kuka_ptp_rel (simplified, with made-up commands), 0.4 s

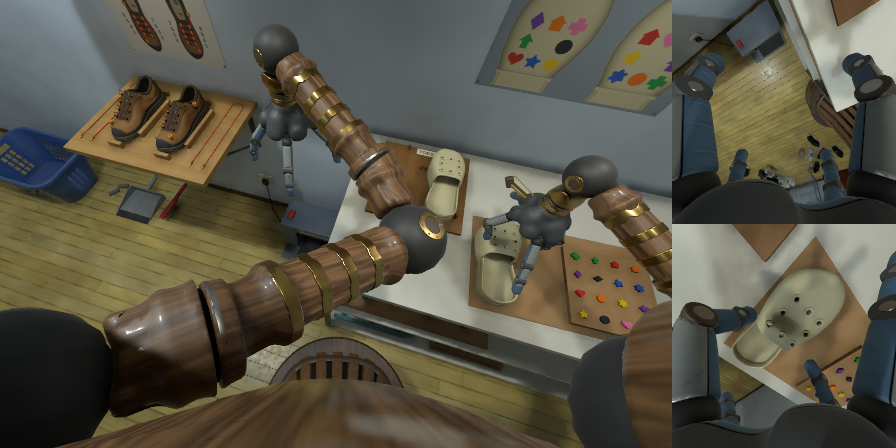R joints 95 61 -101 122 59 -96 131, 471 -471 123, 0 0 -100, -23 -97 0, 106, tips 0 -63 179, 146 0 158, 0 63 179, -146 0 157. L joints -63 67 80 110 -70 -107 48, 633 126 258, 0 0 -100, 0 -100 0, 195, tips 0 110 179, 110 0 179, 0 -110 179, -110 0 179. Torso joints 429. Base. Camera 101 -2 856, 48 2 -87, 4 -100 0

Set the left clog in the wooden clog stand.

R: PTP_REL {A1 0.56, A2 -1.96, A3 -3.24, A4 -2.88, A5 -3.37, A6 2.85, A7 -1.62}
R: GRIP(106.6)
L: PTP_REL {A1 -0.04, A2 -0.08, A3 0.11, A4 -0.01, A5 0.11, A6 0.08, A7 0.04}
SET_torso({t1 1.3})
